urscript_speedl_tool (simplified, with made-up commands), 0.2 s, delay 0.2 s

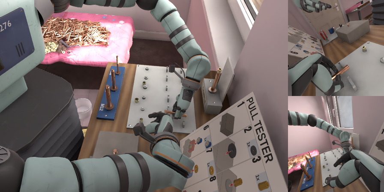R 25 493 376, -59 57 57, 70 0 71, 21, tips 13 16 104, 13 62 106, 5 37 62. L 134 646 525, -29 96 1, 9 1 100, 1, tips 14 -28 91, 16 -47 92, 5 -37 57. Base. Camera 668, 3 72 69, 100 -4 0

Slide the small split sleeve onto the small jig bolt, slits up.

right: speedl(in_tool([0.000, 0.000, 0.000, 0.00, 0.00, 0.00]), a=5)
right: rq_move(188)
right: set_thumb([0.000, 0.000, 0.000])
right: set_index([0.000, 0.000, 0.000])
right: set_middle([0.000, 0.000, 0.000])
left: speedl(in_tool([0.154, 0.093, -0.048, 0.41, -0.74, 0.67]), a=5)
left: rq_move(255)
left: set_thumb([0.000, 0.000, 0.000])
left: set_index([0.000, 0.000, 0.000])
left: set_middle([0.000, 0.000, 0.000])
set_base([0.000, 0.000, 0.00])
